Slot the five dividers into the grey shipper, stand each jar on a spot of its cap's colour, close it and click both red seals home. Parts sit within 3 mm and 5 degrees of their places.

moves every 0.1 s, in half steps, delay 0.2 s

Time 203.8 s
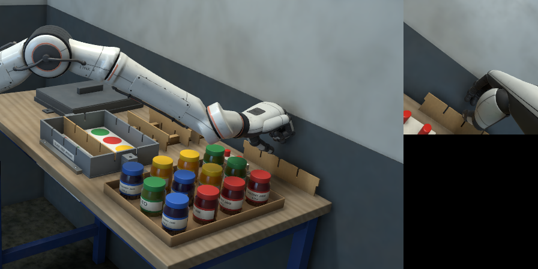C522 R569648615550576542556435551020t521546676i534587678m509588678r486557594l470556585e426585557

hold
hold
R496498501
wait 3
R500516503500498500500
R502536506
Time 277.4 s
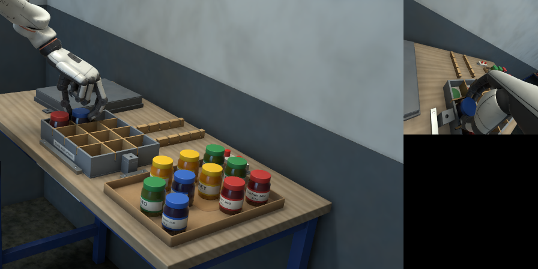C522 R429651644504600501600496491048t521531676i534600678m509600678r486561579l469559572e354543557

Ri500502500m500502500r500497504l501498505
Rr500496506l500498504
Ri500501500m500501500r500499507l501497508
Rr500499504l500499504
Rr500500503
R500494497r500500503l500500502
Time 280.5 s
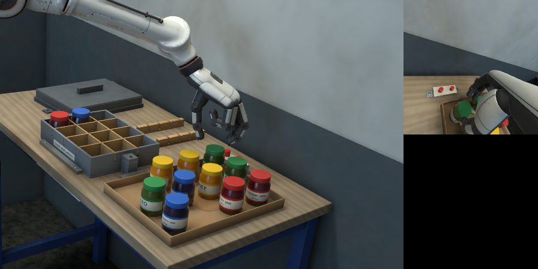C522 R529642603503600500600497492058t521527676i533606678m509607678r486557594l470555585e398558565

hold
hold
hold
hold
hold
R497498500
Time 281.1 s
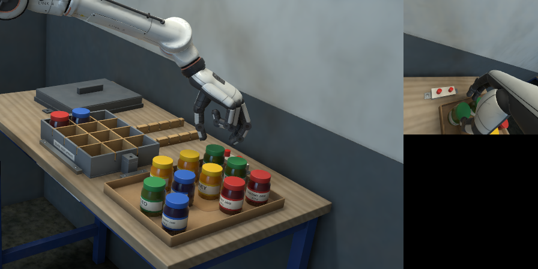C522 R529642603504600500600496492058t521527676i533606678m509607678r486557594l470555585e398558566

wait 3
R496518498
R493536498
R493542498
R496530498
R499518498
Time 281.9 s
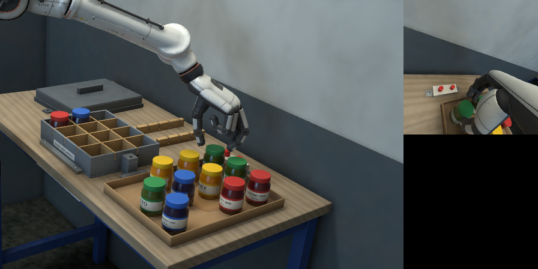C522 R528648603504600500600496492058t521527676i533606678m509607678r486557594l470555585e398559566

hold
hold
Rt501502500i500498500m500497500
Rt501504500i500496500m500495500
Rm500495500
Rt500504500i500496500m500495500
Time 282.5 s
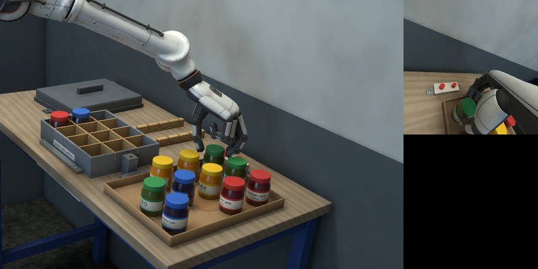C522 R528650602504600500600496492054t521528676i533604678m509604678r486557594l470555585e399559566

Ri500496500m500495500
Rt500503500i500496500m500495500
Rt500498501i500496501m500501500
Rt500498500i500496500
Rt500504500i500500499m500497499l501500499
Rt501512498i500497499m500492498r500501497l501501497
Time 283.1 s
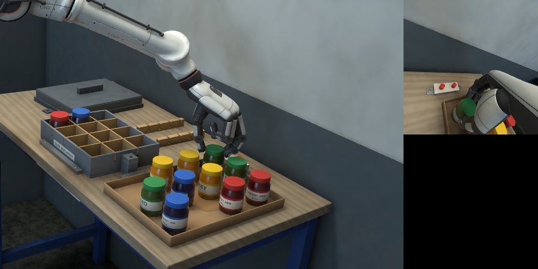C522 R528650602504600500600496492048t521530677i533598678m509600678r486557594l470555585e399559566

Rt501518496i499493498m499490497r500500496l501501496
Rt501518496i499492498m499490497r500500496l501501496
Rt501518496i499491498m499489497r499500496l501501496
Rr499500496l501501497
Rr500501496l500500497
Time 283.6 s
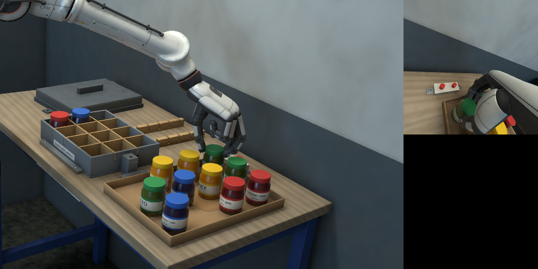C522 R528650602504600500600496492043t522533676i533597677m508598678r486557589l471557580e399559566

Rm500490497r500501496l500500497
hold
R497492500r500501496l500501497
R497470500
R499442498
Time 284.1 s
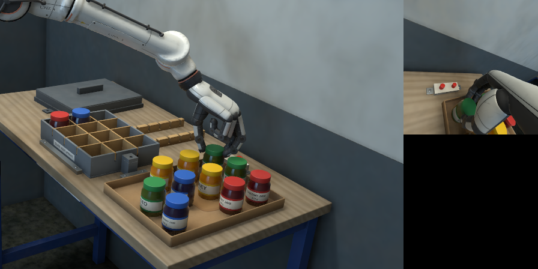C522 R528650602504600500600496492043t522533676i534597677m509598678r486558582l470558574e399559566

R497414500r499502498l500501498
R490404503
R472410516498500501500
R450426530
R426456545
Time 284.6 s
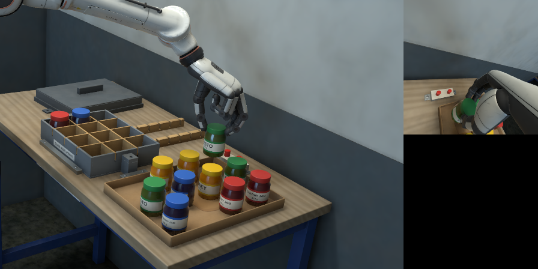C522 R524629605504600500600496491043t522533676i534597677m509598678r486560580l469559572e394556565

R409480555500500500500
R402496560
R404498559
R403500557
R403498557
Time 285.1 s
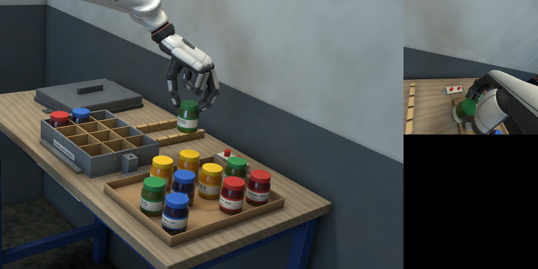C522 R500625619505600500599495491043t522533676i534597677m509598678r486560580l469559572e378548564

R402498560
R404498559
R404498556
R404498556
R404500559
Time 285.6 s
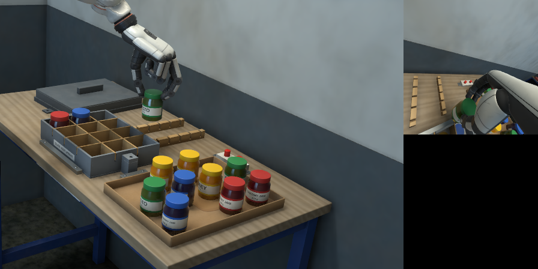C522 R474625635505600500599495491043t522533676i534597677m509598678r486560580l469559572e366545562

R404498559
R404498559t500518496r500501499l500501500
R407502556
R420518547
R439532535
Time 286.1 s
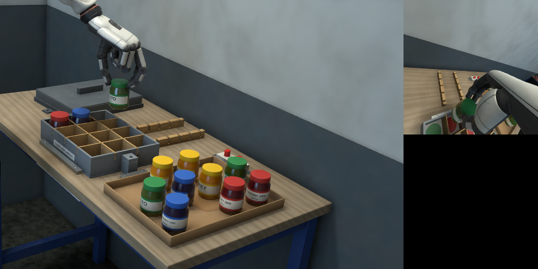C522 R451625650505600500599495491043t521533676i534597677m509598678r486561579l468560572e359544562

R465538521
R486532505
R497518500
R499506498
hold
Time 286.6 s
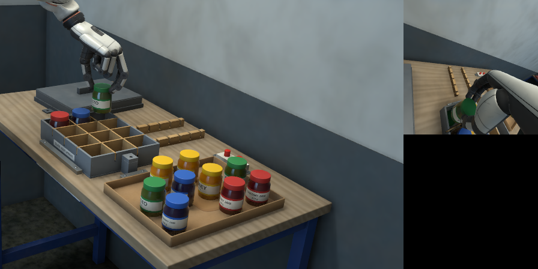C522 R442633655504600500600496491043t521533676i534597677m509598678r486561579l468560572e359544565

hold
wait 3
R502496496
hold
hold
hold
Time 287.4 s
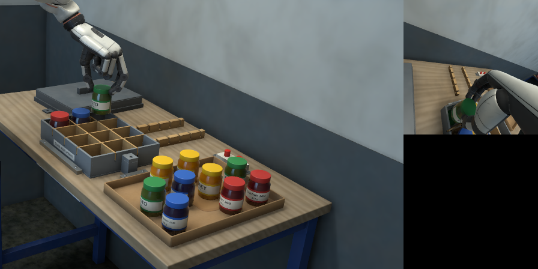C522 R443634655504600500600496491043t521533676i534597677m509598678r486561579l468560572e359544565

R500516497502500499500
R500536497
R500552497
R500554497
R500548497
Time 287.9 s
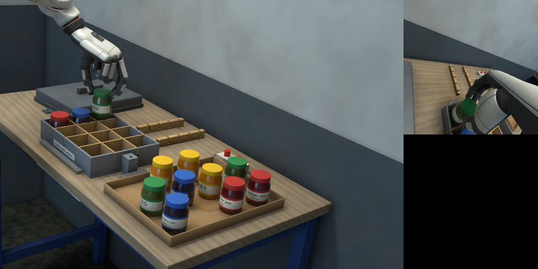C522 R443639655504600501600496491043t521533676i534597677m509598678r486561579l468560572e360545567

R499534498
R499514498
hold
hold
R499498498
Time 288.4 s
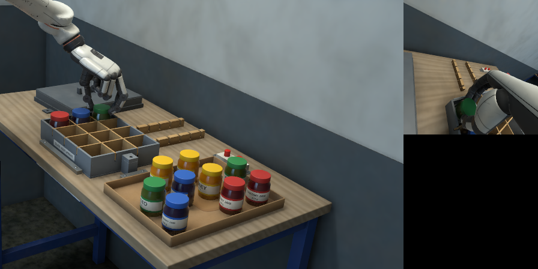C522 R443649655504600501600496491043t521533676i534597677m509598678r486561579l468560572e362546569

R497502500
R499504498
R498504497t501514498i499494499m500492498
Rt500505499i500498499m500497499
Rt500499500i500501500m500501500
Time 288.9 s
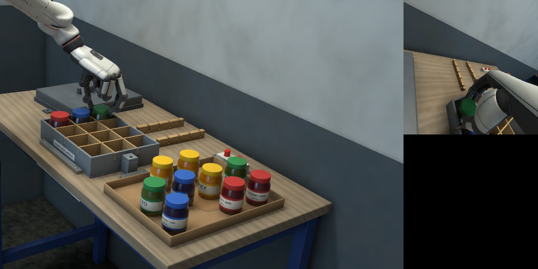C522 R443650656504600501600496492043t521533676i534597677m509598678r486561579l468560572e362546570

R500500497t500499500i500501500m500501500
Rt500498500i500502500m500502500
Rt500498500i500502500m500502500
Rt500497500i500503500m500503500
Rm500503500r500500501l500500501
Rt500499500i500502500m500503500r500499502l500499502
Rt500501500i500502500r500497509l501498504
Rr500498506l502497508
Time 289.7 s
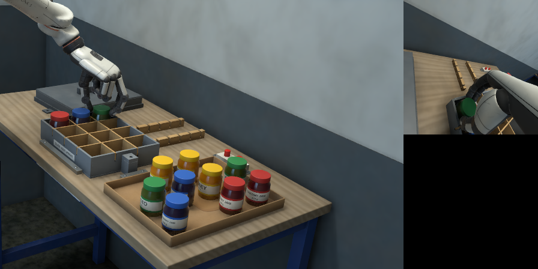C522 R443651655504600501600496491053t521528677i534602678m509603678r486561580l468560572e362546570

Rl501499504
Rr500498505l501497505
Rl501498504
hold
R500496497r500500503l501500502
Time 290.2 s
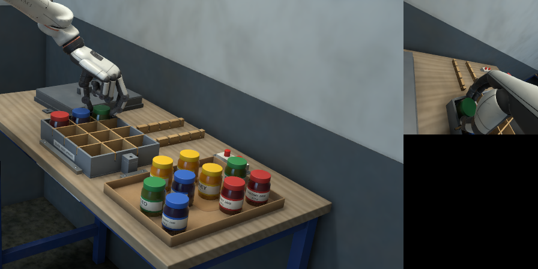C522 R443651655504600501600496491054t521529677i534603678m509604678r486556590l470555582e362546570

R500480497r500501502l500501502
R498460497r500501502
R498446497
R499442498
R500452497
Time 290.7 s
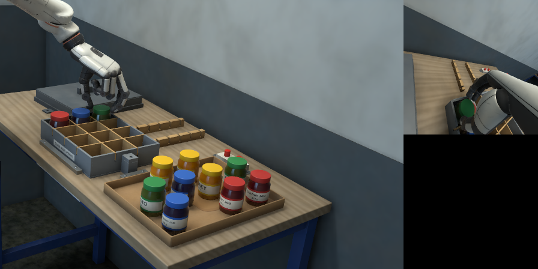C522 R443644655504600501600496491054t521529677i534603678m509604678r486557594l470556585e360545567

R500468497
R500484497
hold
hold
hold
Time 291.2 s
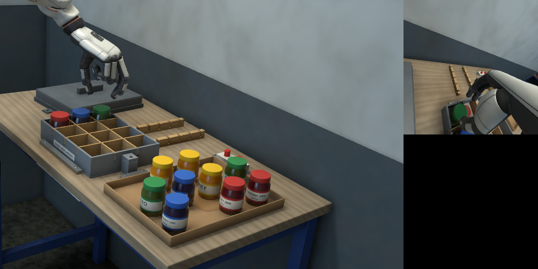C522 R443636655504600501600496491054t521529677i534603678m509604678r486557594l470556585e359544565

R499494498
R499480498e499482498
R500462497e499464498
R500452497e499456498
R500452497e499458498
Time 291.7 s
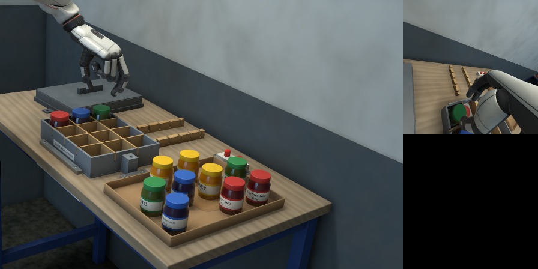C522 R443631655504600501600496491054t521529677i534603678m509604678r486557594l470556585e359541565

R499458498e500460500
R499470498e501462502
hold
hold
hold
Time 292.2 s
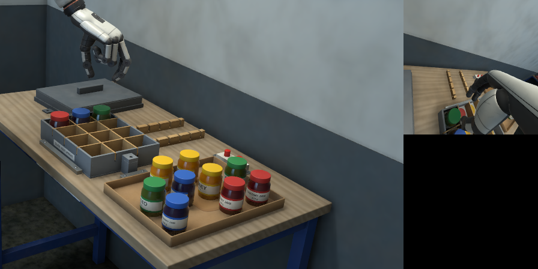C522 R443623655504600501600496491054t521529677i534603678m509604678r486557594l470556585e359531565

R500496497
hold
R503498490t500497500i500503500m500502499
R511502472
R522506446m500502500
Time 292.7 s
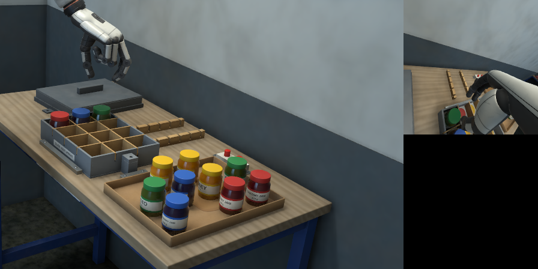C522 R443623655504600501600496491055t521528677i534604678m509605678r486557594l470556585e359532565

R532510422
R538512407
R540514403
R541514400499500498500
R542514402
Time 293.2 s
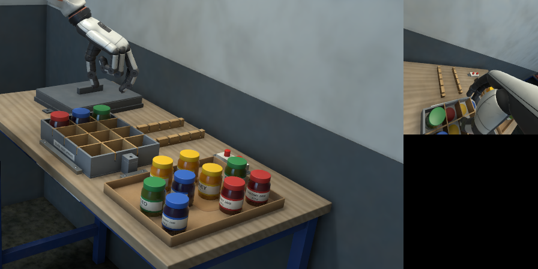C522 R453627632504600501600497492059t521526677i534606678m509607678r486557594l470556585e356530555

R542514402
R542514399
R540512403
R542514402
R542514402
